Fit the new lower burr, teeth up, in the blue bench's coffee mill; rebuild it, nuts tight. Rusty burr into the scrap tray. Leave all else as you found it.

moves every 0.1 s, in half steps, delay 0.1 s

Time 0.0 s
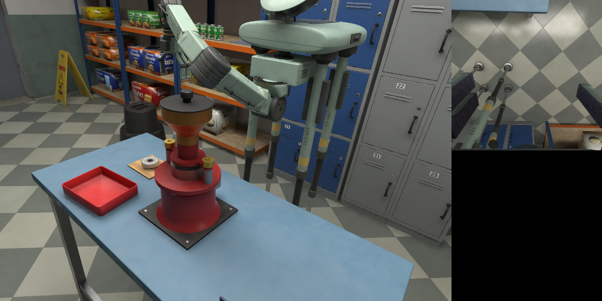C529 R450571533500600500422500563120e490546461

hold
R500496500
R500486500e500486500
R500472500e500470500
R500458500e500458500
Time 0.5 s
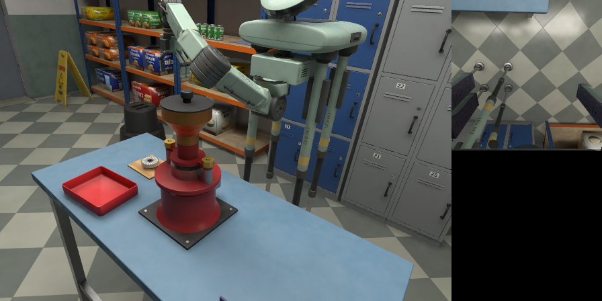C529 R450569533500600500422500563120e490545461

R500450500e500454502
R500446500e500452504
R500450500e500454502
R500458500e500456500
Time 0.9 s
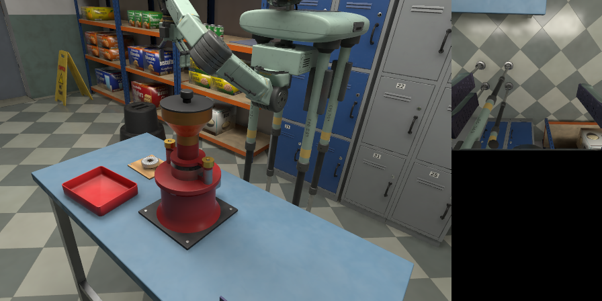C529 R450558533500600500422500563120e490536461

R500458500e500456500
R500458500e500458500
R500456500e500456500
R500458500e500458500
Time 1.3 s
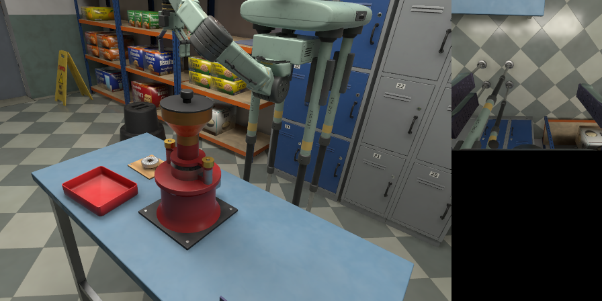C529 R450549533500600500422500563120e490527461

R500460500e500460500
R500460500e500460500
R500460500e500460500
R500466500e500462498
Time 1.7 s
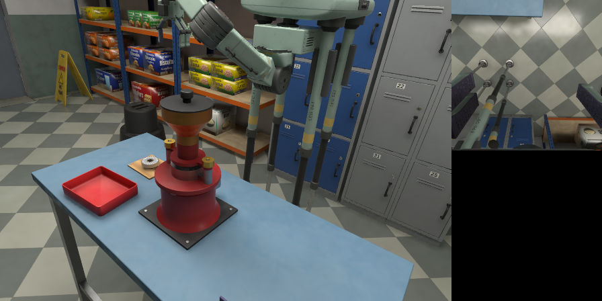C529 R450542533500600500422500563120e490518461

R500480500e500470496
Re500486496
hold
hold
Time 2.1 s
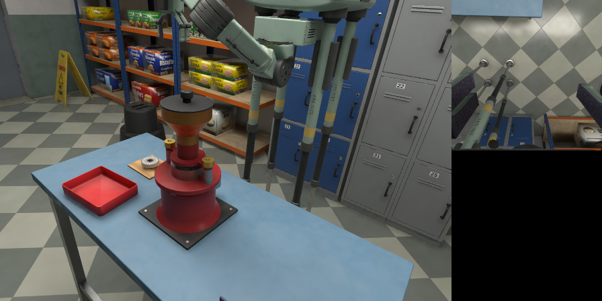C529 R450537533500600500422500563120e490512461

hold
hold
R510500479
R520500453
R532502422
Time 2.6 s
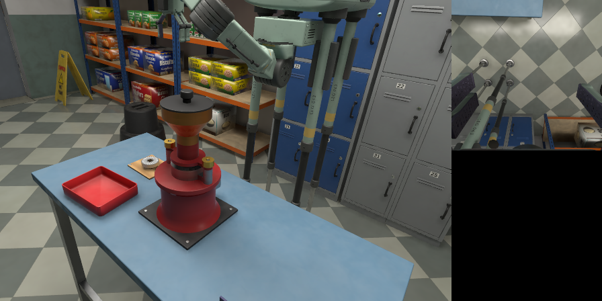C529 R451537532500600500422500563120e491512460

R540502405
R544504393e590514429
R545504391e603506436
R544504393e610502446
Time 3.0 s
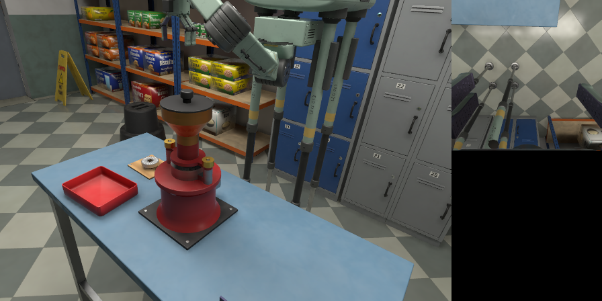C529 R459538513499600500422499563120e505517446

R545504391e616500457
R544502395498502498500e615500467
R546502393e616498477
R545504391e618498485
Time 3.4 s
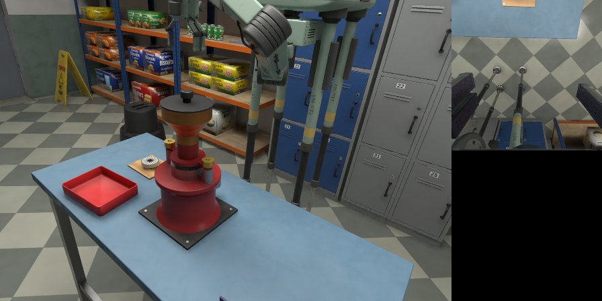C529 R467538493500600501422499563120e528518436

R545504391e613500493
R544504393e602498502
R544502393e597494512
R545502391e587498513
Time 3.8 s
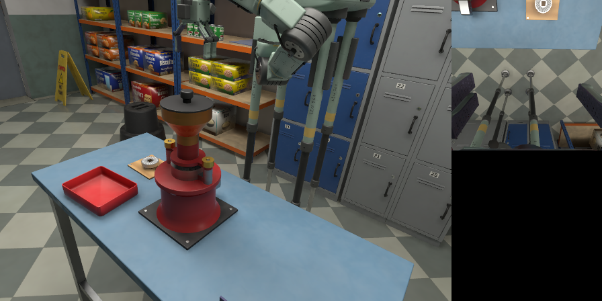C529 R478539468500600500423500564120e552518435

R542504393e575500516
R542504393e565502515
R544504393498502500500e559496519
R544504393e549494518
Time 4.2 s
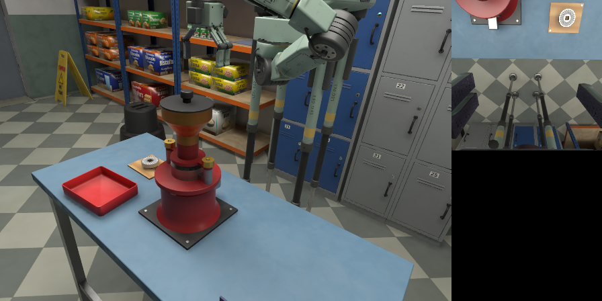C529 R486540448500600501423500564120e568518438

R540504399e533504511
R533504416e518512501
R523502440e508512497
R512500469e504504498
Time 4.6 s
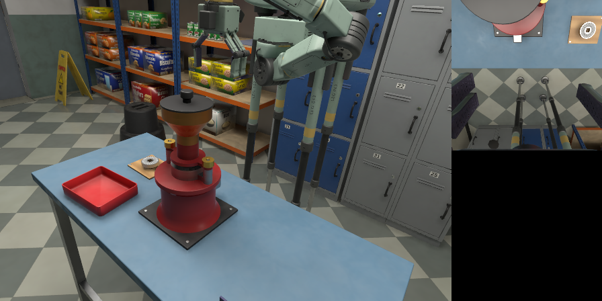C529 R496541425500600501424499565120e576520440

R503500488
hold
hold
hold
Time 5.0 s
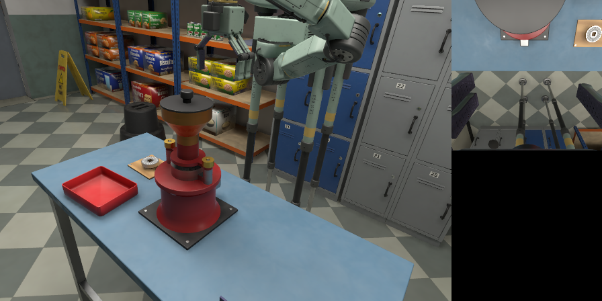C529 R498541421500600500423500564120e577520440

hold
R489496487500500500460
R478492470500498500460
R469488457500498500460
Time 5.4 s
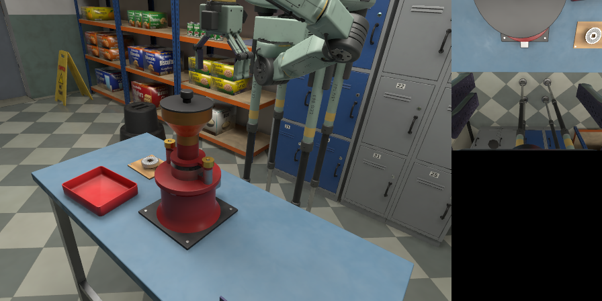C529 R497541419500600500423500564118e576520439

R464486451500498500460
R462484449500498500460
R462486449498498500460
R462488449498498500460e448484498
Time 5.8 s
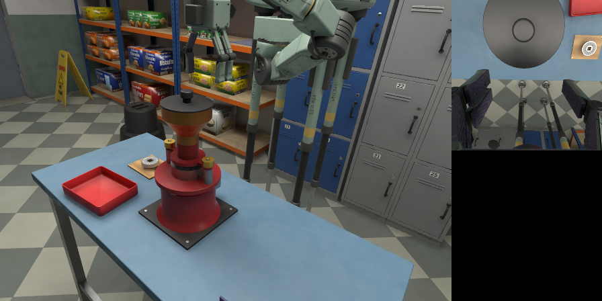C529 R489537409500600501422500563086e565518437

R464490449498498500466e448484500
R468502453e454494498
R473520462
R484536479
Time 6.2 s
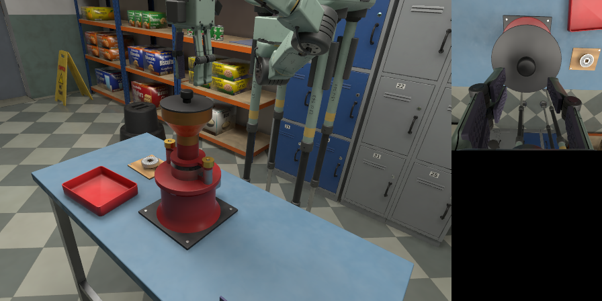C529 R482537399501600500422500562050e554516436

R494542494498500502460
R500534500500500502460
R500520500500498500460
R500508500500498500462
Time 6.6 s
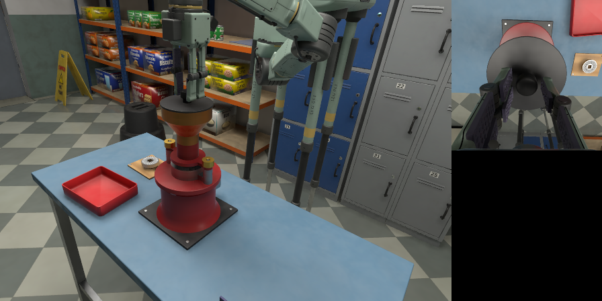C529 R481544397500600500422500562034e554520434

hold
R500502500
hold
hold
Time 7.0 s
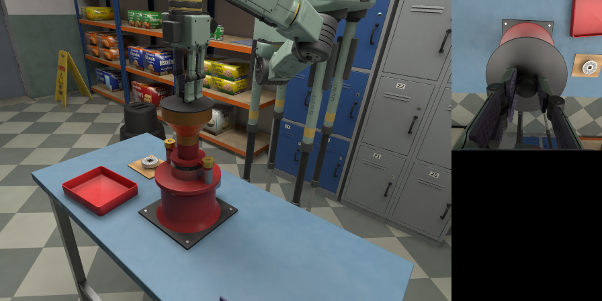C529 R481545397500600500421500562026e555520434

hold
R500486500
R502468496
R514456477500496500500
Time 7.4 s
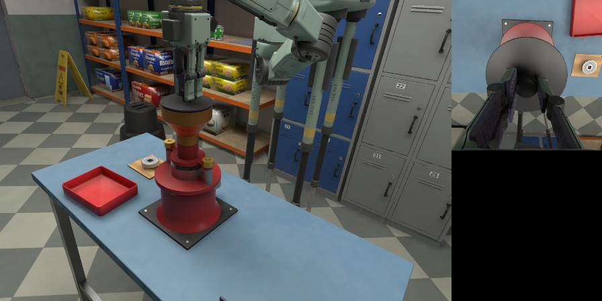C529 R481543397500600500421500562026e554520434

R530454452500490500500
R546468425500488500500e485480509
R555490410498486500500e486486505
R558512404498484500500
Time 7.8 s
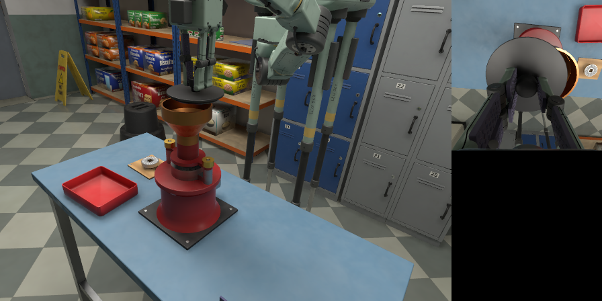C529 R488536386500600501417499556026e551516436

R555534410498484500500
R546564425498486500500
R535586443498486498500
R525604460498486498500
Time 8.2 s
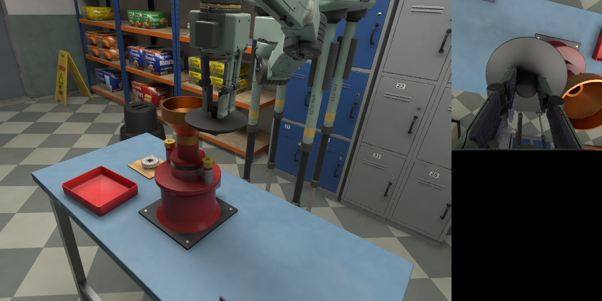C529 R497542370500600501412499548026e549519434

R516610473498486500500
R514612479500484502500
R514608479500484502500
R512612481500486500500
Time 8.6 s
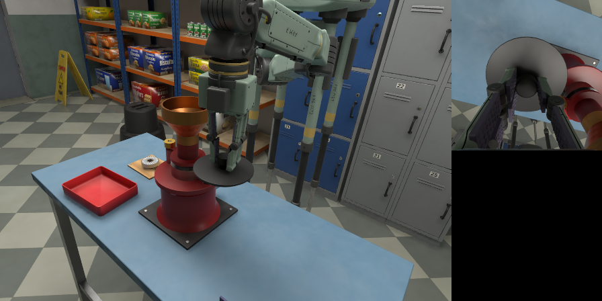C529 R502568363500600500407500537026e556529431

R512610481500486500500
R512612481500486500500
R511610483500486500500
R509610485500486500500
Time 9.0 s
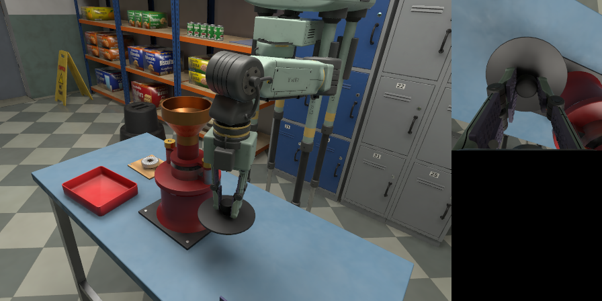C529 R505592359500600500404500527026e560541428

R509610487500484500500
R507598490498486500500
R504582494498490500500
R502552498500494500500
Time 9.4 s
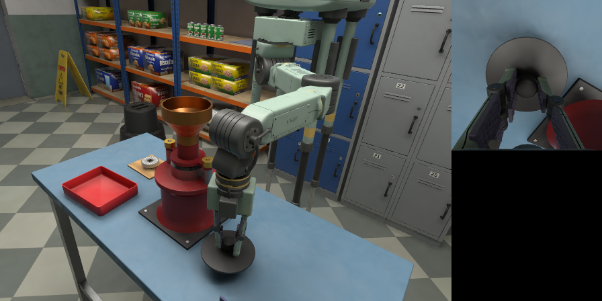C529 R506614356500600500401500517026e562552427

R500528498500498500513
R500512500
hold
hold
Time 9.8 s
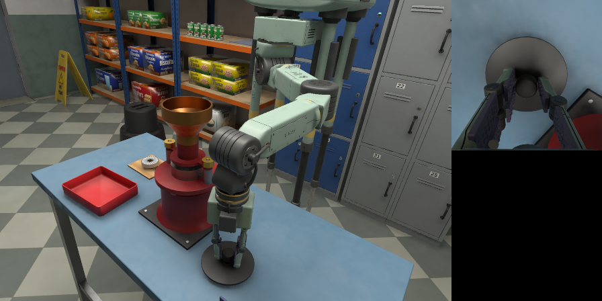C529 R506619356500600500401500516034e562556427

hold
hold
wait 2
R500474500500500500540
R500446500500500500540
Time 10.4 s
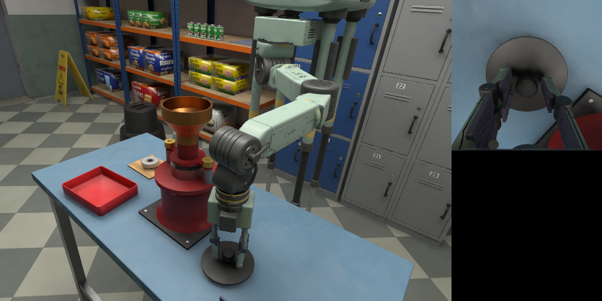C529 R506619356500600500401500516039e562556427

R498418504500506500540
R493404510500512500540
R491396513500516500540
R491394515502516500540
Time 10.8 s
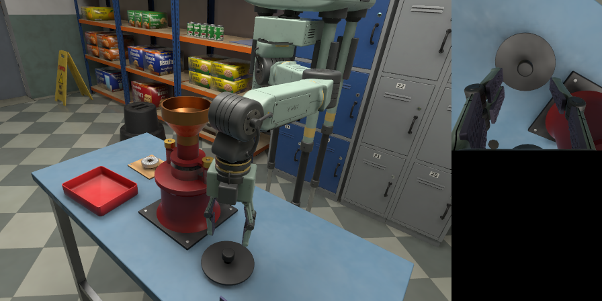C529 R506601357500600499402500521065e562549427

R491396515502514500540
R489396515500516500540
R491396515500516500533
R491398515500516500500
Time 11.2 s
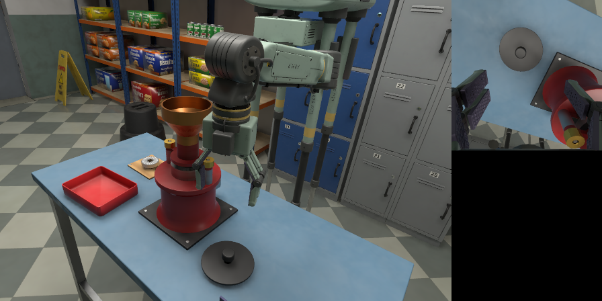C529 R503579360500600500405500533101e560538429

R491398515500514500500
R489398517500514500500
R488404519500514500500
R484412523500514500500
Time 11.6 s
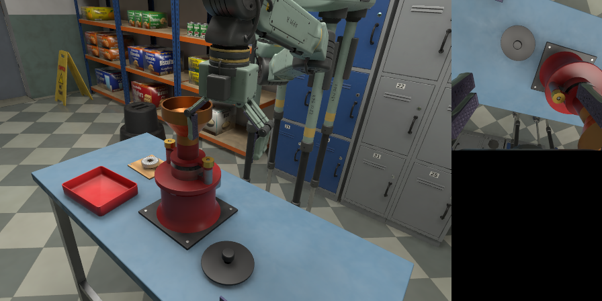C529 R501558364500600500409500542120e555527431

R477432538502514500500
R466454555502514498500
R456474571500514498500
R447486584500514500500
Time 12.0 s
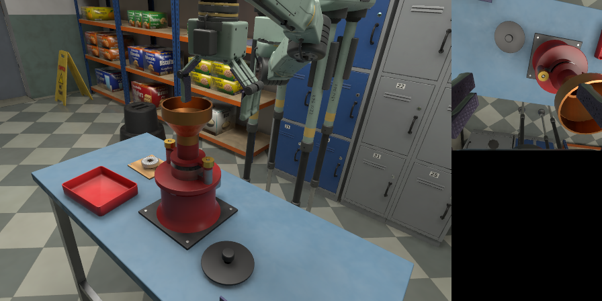C529 R496545373500600500414500552120e551520434

R447492588500514500500
R447496586502514500500
R452508577502514500500
R463526557502512502500
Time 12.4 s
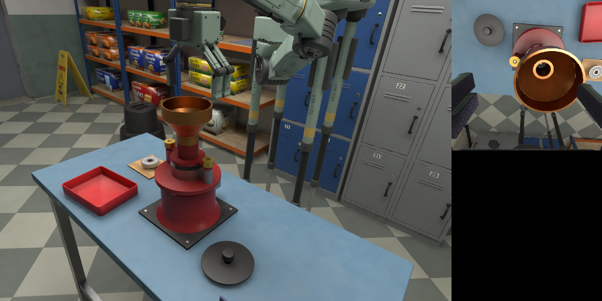C529 R484543391501600499420501560120e554518435

R479552533
R493570511502502500500
R500560500
R500536500
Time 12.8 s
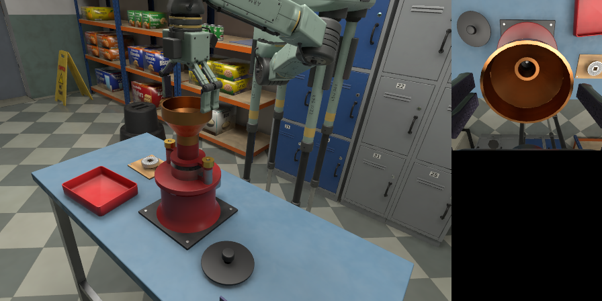C529 R481554397501600500423501564120e557522434

R500514500
hold
hold
R500500500500500500460
R500500500500500500460
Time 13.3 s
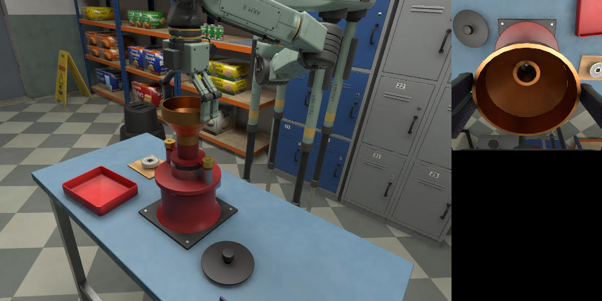C529 R481557397500600500423500564120e558524433

R500500500500500500460
R500500500500500500460
R500500500500500500460
R500500500500500500490
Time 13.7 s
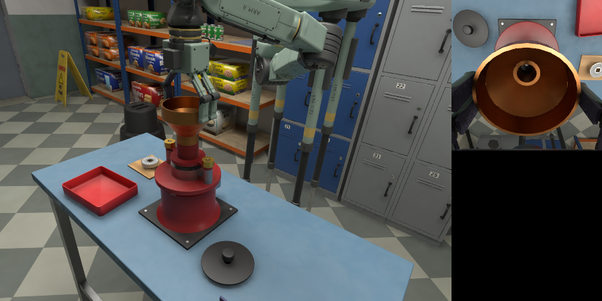C529 R481557397500600500423500564111e558524433

R500500500500500500490
R500500500500500500490
hold
hold
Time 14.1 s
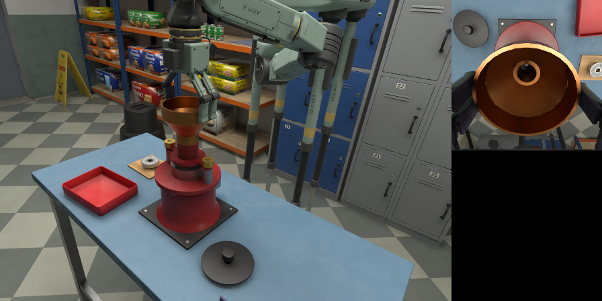C529 R481557397500600500423500564111e558524433

hold
hold
R500478500
R504458498
R521452490500496500500
